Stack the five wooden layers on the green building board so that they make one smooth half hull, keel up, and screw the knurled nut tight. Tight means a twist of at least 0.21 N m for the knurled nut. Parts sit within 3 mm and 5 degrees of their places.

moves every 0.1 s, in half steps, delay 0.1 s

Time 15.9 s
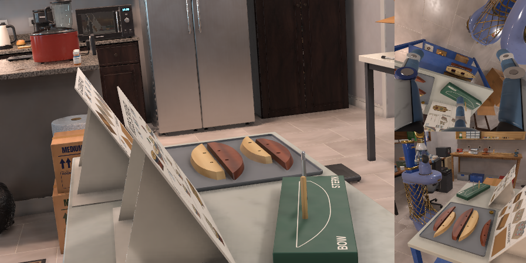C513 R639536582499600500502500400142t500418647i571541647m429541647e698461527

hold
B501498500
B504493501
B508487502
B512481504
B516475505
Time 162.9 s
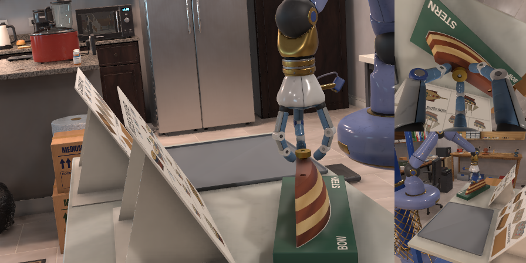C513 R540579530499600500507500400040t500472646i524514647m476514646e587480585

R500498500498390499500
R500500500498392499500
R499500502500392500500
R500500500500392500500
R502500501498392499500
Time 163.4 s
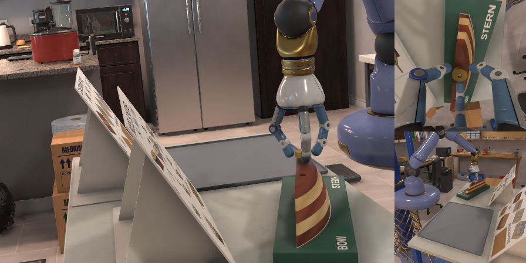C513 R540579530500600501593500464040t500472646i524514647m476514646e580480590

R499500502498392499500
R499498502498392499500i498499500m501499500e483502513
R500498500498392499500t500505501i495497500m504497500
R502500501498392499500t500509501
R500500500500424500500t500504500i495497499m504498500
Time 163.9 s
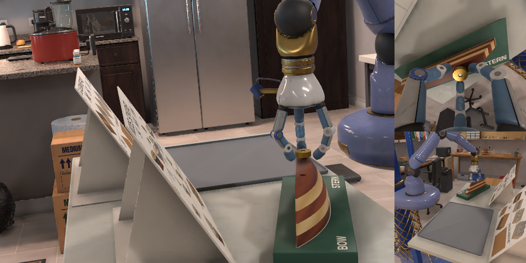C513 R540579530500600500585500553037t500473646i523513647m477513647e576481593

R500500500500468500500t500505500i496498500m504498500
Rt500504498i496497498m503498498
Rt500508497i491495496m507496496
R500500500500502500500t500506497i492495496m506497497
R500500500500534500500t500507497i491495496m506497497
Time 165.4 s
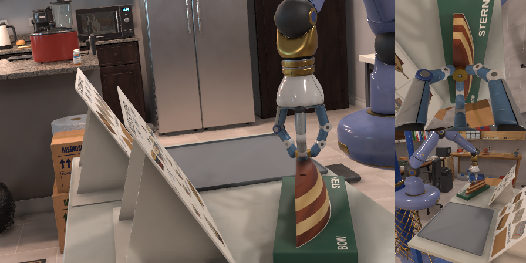C513 R540580530500600500569500427024t500480646i517510646m483509645e583480588

R503500499502610501500
R503498499502608501500e524502480
R503498499500608500500
R503500499500608500500
R503500499500608500500
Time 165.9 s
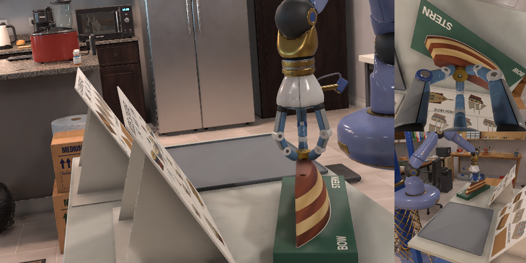C513 R540580530500600500473500404024t500480646i517510646m482509645e589480584

R501498498502608501500
R501498498502608501500
R503500499500610500500e524508480
R502500501500610500500
R501498498500608500500
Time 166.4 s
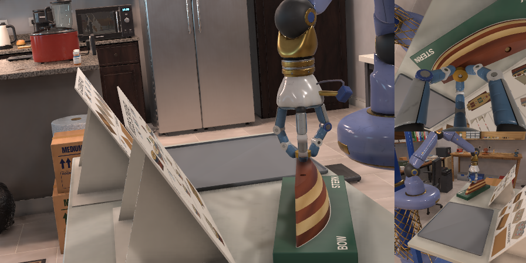C513 R540580530500600500403500474024t500481646i517510646m482510645e594481579

R501500498502608501500
R500500500502608501500
R500498500500608500500
R500500500499610502500
R500500500502610501500e526514476
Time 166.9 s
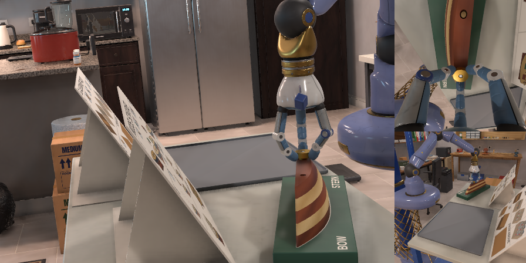C513 R540580530501600500428501569024t500481646i518511646m483510646e599484574

R500498500502608501500
R500500500502608501500
R502500501502608501500
R502498501502608501500t500510496i485493493m513493494
R502498501501608503500t500505498i493497497m506497497e525522478
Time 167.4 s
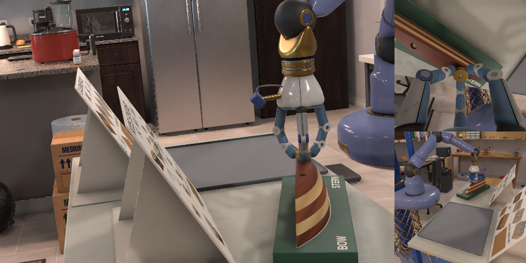C513 R540580530500600500532500595024t500481646i518510646m483510645e606489567

R502500501499608502500t500499500i499500500m499500500
R500500500500576500500i500501500m499501500
R500500500501532498500t500499499i501501499m498501500
R500500500t500499499i501502499m498501500
Rt500497500i502503500m496502500
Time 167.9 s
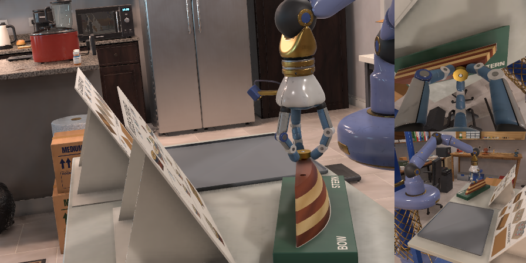C513 R540580530500600500583500556028t500479646i520511646m482511646e609492564

Rt500494500i504503500m495502500
R499500502500476500500t500494501i503502501m496502501
R499500502500432500500t500496501m497501501
R499498502500402500500
R500498500498392499500
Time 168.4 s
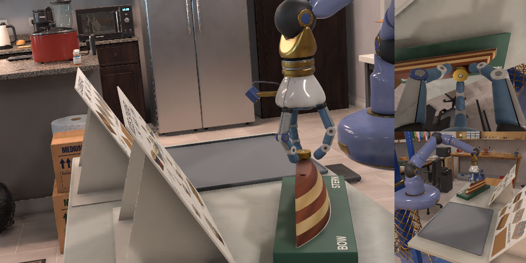C513 R540580530500600500568500573039t500473646i524514646m477514646e608491566

R500500500498390499500e484482518
R502500501498390499500
R502500501498392499500
R499500502500392500500
R500498500500392500500
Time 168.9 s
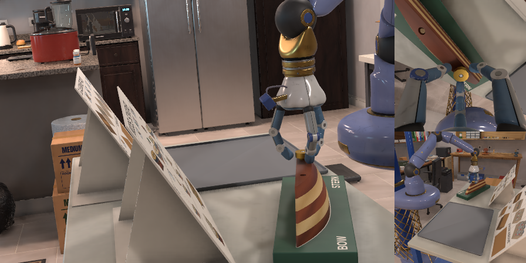C513 R540580531500600500462500593039t500472647i524514647m476514646e602485572

R500498500498392499500
R500498500498392499500
R500500500498392499500e482494515
R500500500498392499500
R500500500500392500500
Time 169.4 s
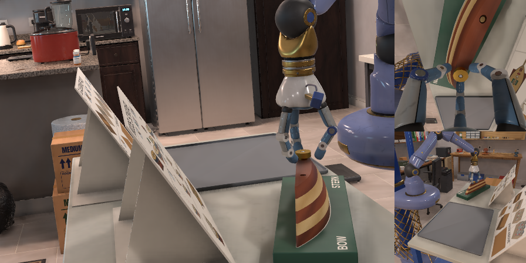C513 R540580530500600500401500515040t500472647i524514647m476514646e596482578

R499500502501392498500
R500500500501390498500
R500500500498390499500
R500500500498392499500
R500500500501392498500
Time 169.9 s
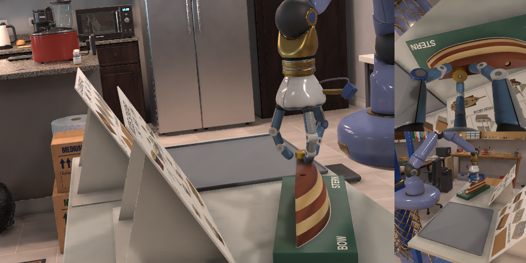C513 R540580530500600500429500430039t500472647i524514647m476514646e591481582

R500500500501392498500e484498511
R500498500498392499500
R500498500498392499500
R500500500498392499500
R500500500498392499500
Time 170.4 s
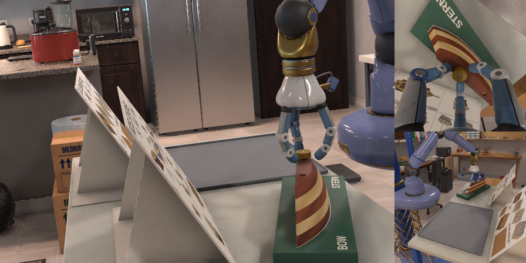C513 R540580530500600500533500406039t500472647i524514647m476514646e585480587

R502498501500392500500
R499498502500392500500e486502512
R500500500498392499500
R500500500498392499500
R499500502500392500500
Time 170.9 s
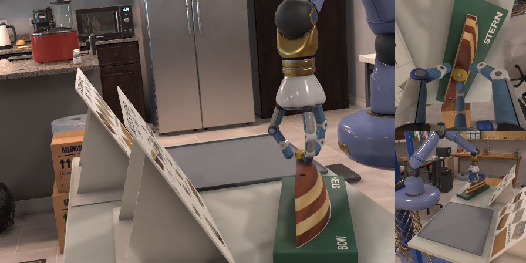C513 R540580530500600500595500470039t500472647i524514647m476513646e581480590

R500500500500390500500
R500500500498390499500t500505500i495497500m504498500
R499500502498392499500e482502515
R501500503498418499500t500505500m504498500
R502498501500460500500t500505500i495497500m504498500
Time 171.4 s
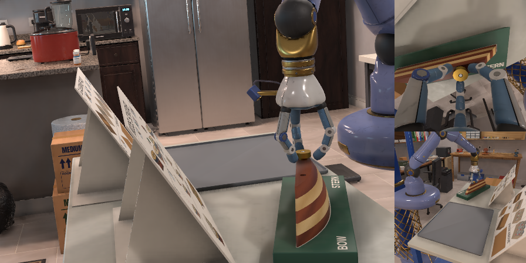C513 R540580530500600500575500567033t500476647i521512647m479512647e575481594

Rt500502499i498499499m502499499
Rt500506497i493496496m507496497
R500500500t500507496i491494495m508495496
R500500500500526500500t500507497
R500498500500568500500t500508497i490494495m508495496
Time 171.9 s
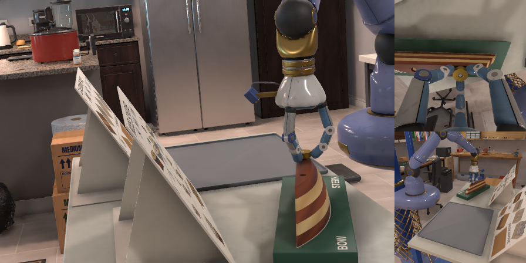C513 R540580530500600500564500577025t500479646i518510646m483510645e574481594

R501498498500598500500m508494496
R500498500502608501500t500509496i488494494m510493495
R500498500502608501500t500510496i486493493m511492494
R500498500502608501500t500512495i485492492m513491493
R502498501502610501500
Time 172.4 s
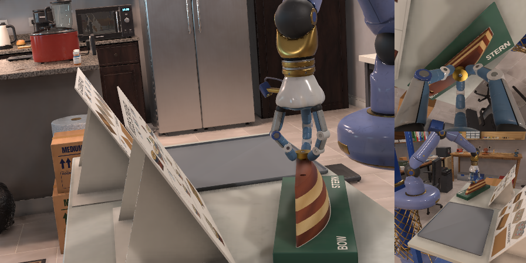C513 R540580530500600500600500505024t500479646i518510646m484510645e578480592

R502498501502610501500i485492493e526498481
R502498501500608500500
R500498500500608500500
R500498500502608501500
R502498501502608501500
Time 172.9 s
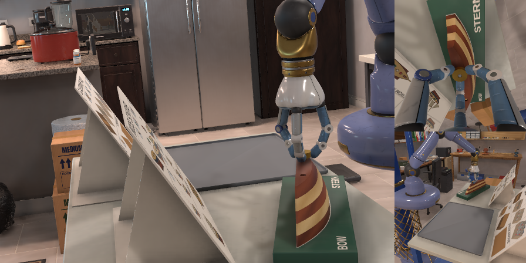C513 R540580530500600500547500412024t500479646i517510646m483510645e585480586

R502500501502610501500
R502500501502610501500
R502498501500608500500e523502481
R502498501500608500500
R502500501502608501500
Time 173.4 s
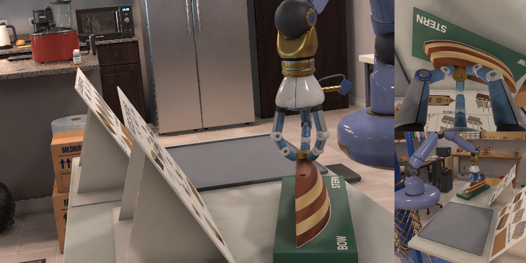C513 R540580530500600500458500409024t500479646i516510646m483510645e590480583

R502500501502608501500
R502498501500610500500
R502498501500610500500
R503500499502608501500
R503500499502608501500e525510478
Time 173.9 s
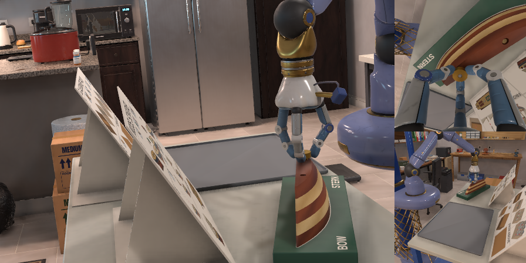C513 R540580530500600500400500500024t500480646i516510646m483510645e596482577

R502498501502608501500i487491492m513490492
R503498499502608501500
R503500499500608500500
R503500499499610502500
R501498498502610501500
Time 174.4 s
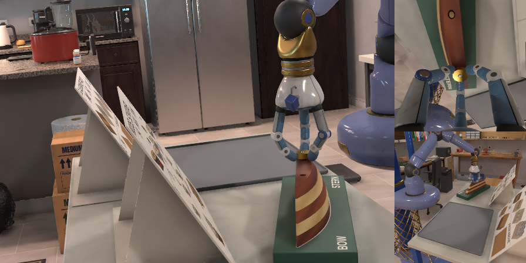C513 R540580530500600500440500580024t500480646i517510646m483511645e600484573

R501498498502608501500e525520475
R501500498502608501500
R503498499502608501500
R500498500500608500500t500505498i492496497m506494497
R500500500500610500500t500501500i499500500m499500500
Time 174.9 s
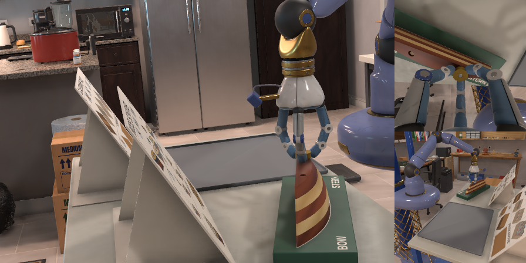C513 R540580530500600500538500593024t500480646i518509646m484511645e606489568

R500500500502584501500t500499500i500501500
R501498498502540501500t500499500i500502500m498500500
Rt500498500i500503500m498500500
Rt500497500i500503499m497501500
R499500502500500500500t500496500i502503499m497502500
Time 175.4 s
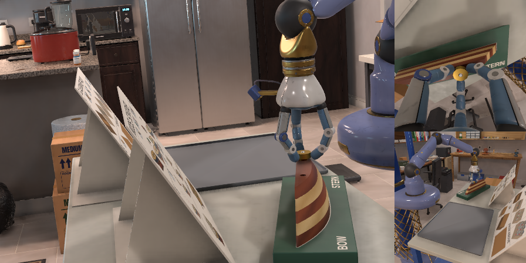C513 R540580530500600500583500556029t500478646i521511647m482512645e609492565

hold
R499500502m498501500
R499500502t500498500i502501501m498501501
Rm498500501
R499500502m498500501
Rt500499500i501500500
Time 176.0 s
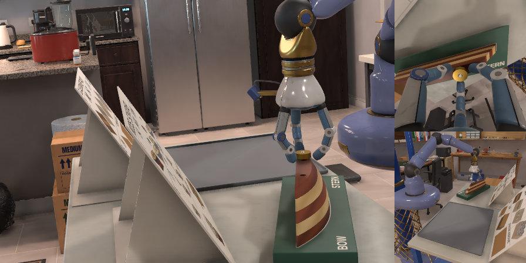C513 R540580531500600500583500556038t500473646i523514647m477514646e609492565

Rm499500500
R500500500500492500500e502502497
R500500500500454500500e495494504
R500500500500414500500
R499500502498394499500
R503500499498390499500
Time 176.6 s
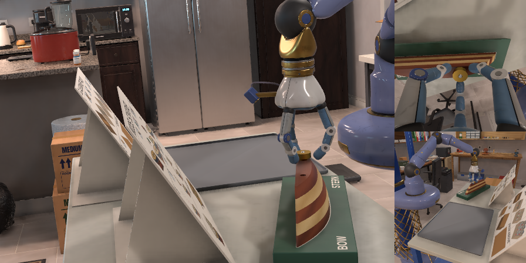C513 R540580531500600500560500580040t500472646i524514646m476514646e608490566

R503500499500390500500
R500500500500390500500e482488517
R500500500499390497500
R500500500499392497500
R500500500498392499500t500499501
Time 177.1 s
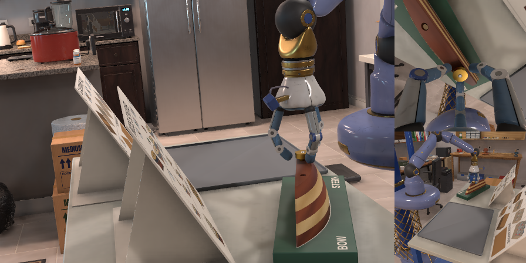C513 R540580531500600500461500592039t500473646i524514646m476514646e602485572

R500498500498390499500m499501500
R499498502500390500500
R499500502500392500500
R500500500498392499500e483492513
R503500499499390497500t500504499m502499500
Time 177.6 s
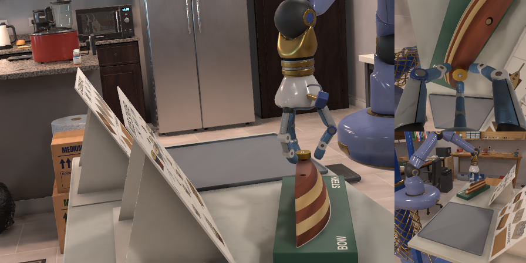C513 R540580531500600500401500514041t500472647i523517646m476514646e596482578

R504500498499390497500t500506499m507496500
R500500500498398499500m509495500
R499500502500438500500t500505500m504498500
R500500500500478500500t500504500m504498500
Rt500504500m499500500
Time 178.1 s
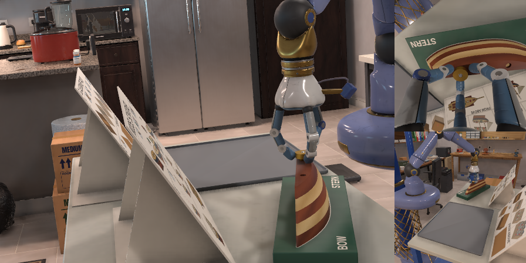C513 R540580531500600500427500432032t500478646i524514646m482511647e591480581

R500500500t500501499i497498499m504498498
Rt500506497i491494496m511495495
R500498500t500510495i485491494m516491492
Rt500508497i490494496m513493494
Rt500509496i491495496m514493493
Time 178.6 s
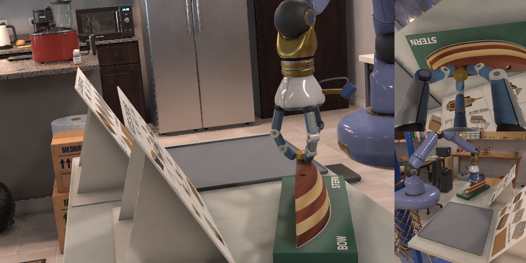C513 R540580531500600500428500431025t500480646i519511644m483509646e591480581

Rt500511495i489495495m516492492
Rt500513494i487493494m518491490
Rt500514493i485492492m520489488
R500496500500506500500t500514493m521489488
R500496500500530500500
R501496498500554500500
R501496498500566500500
R501496498502570501500i483494492m518487489
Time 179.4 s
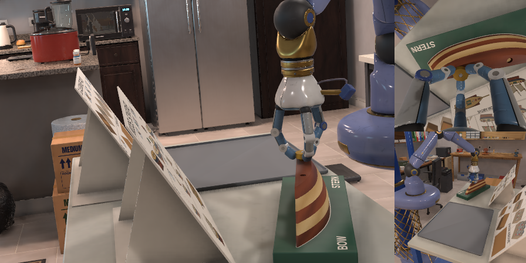C513 R540580531500600500415500448023t500481645i519508644m484510646e592481581

R501496498502570501500
R501496498500570500500i482496492m517486489
R501496498499570502500e520506486
R499496497499570502500
R499496497500570500500
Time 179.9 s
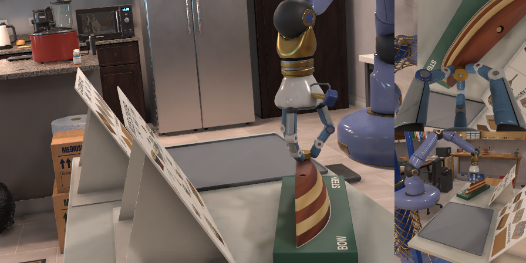C513 R540580531500600500400500510023t500481645i520508644m485510646e596482577

R498496499500570500500i481497491m517484488
R498496499501570503500
R498496499501566503500i480499491m515481488
R498496499500542500500
R498498499500516500500i482498492m514479488
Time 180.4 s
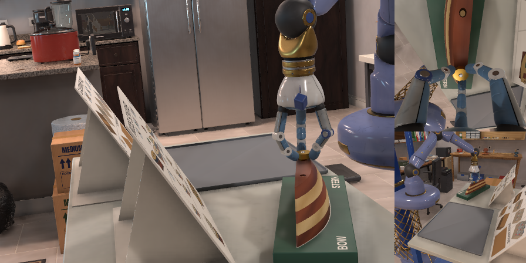C513 R540580531500600500426500567023t500481645i519509644m486513646e600484574

hold
R500498500500502500500t500515493i483499493m513477488
R500498500500506500500
R500498500500528500500
R500498500500552500500m512476487
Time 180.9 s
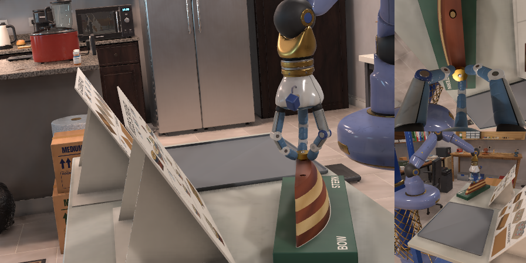C513 R540580531500600500433500574023t500480645i517508643m486513646e600484574

R502498501500564500500
R502498501502562501500i484499494m512475487
R502498501502540501500
hold
hold
